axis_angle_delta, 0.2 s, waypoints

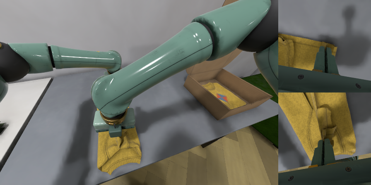R 355 80 74, -1 10 -100, 17 -98 -10, 2. L 668 135 41, 33 9 -94, 31 -95 1, 3. Base. Head 0 45. Camera 217 0 424, 71 0 -71, 0 -100 0

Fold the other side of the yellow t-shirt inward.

right position: -0.5 1.1 -1.0; rotation: 0.98 0.21 -0.05 0.9; gripper: 0.0
left position: -0.1 0.4 -0.2; rotation: 0.59 -0.44 0.68 0.1; gripper: 0.5
base: 0.0 0.0 0.0
head: 0.1 0.0
